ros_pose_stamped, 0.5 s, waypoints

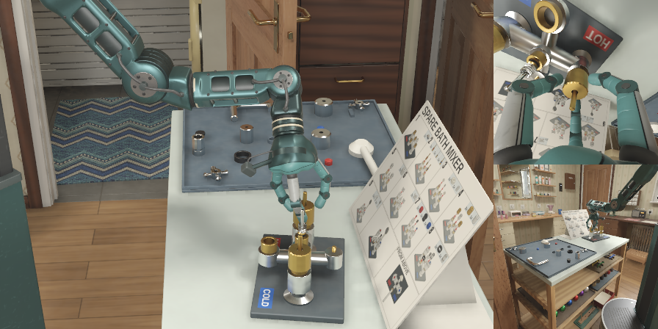R 338 -456 117, 11 -19 -97, 83 55 -2, 47, tips 0 -32 153, 28 16 152, -27 16 152. Base. Camera -717 -1299 956, 64 60 -48, 68 -73 -1
pose: {position: {x: 0.3377, y: -0.4563, z: 0.1173}, orientation: {x: 0.470, y: 0.876, z: -0.060, w: 0.094}}
gripper: {position: 0.0466}
thumb: {thumb_x: 0.0000, thumb_y: -0.0317, thumb_z: 0.1528}
index: {index_x: 0.0276, index_y: 0.0159, index_z: 0.1524}
middle: {middle_x: -0.0271, middle_y: 0.0156, middle_z: 0.1524}
base: {forward: 0.0000, left: 0.0000, turn_left: 0.000}

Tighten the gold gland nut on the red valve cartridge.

pose: {position: {x: 0.3377, y: -0.4560, z: 0.1165}, orientation: {x: -0.028, y: 0.993, z: -0.098, w: 0.053}}
gripper: {position: 0.0467}
thumb: {thumb_x: 0.0000, thumb_y: -0.0314, thumb_z: 0.1528}
index: {index_x: 0.0279, index_y: 0.0155, index_z: 0.1523}
middle: {middle_x: -0.0267, middle_y: 0.0155, middle_z: 0.1523}
